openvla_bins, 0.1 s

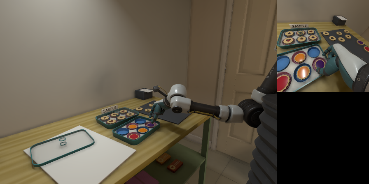R 74 146 834, -44 88 19, -11 -26 96, 33, tips 15 14 125, 15 80 125, 6 44 66, -10 42 58, -21 40 53. Base. Camera 411, -3 -97 -26

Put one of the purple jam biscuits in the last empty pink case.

137 120 135 128 130 124 107 128 128 128 128 128 128 128 128 130 128 127 129 128 127 129 128 128 128
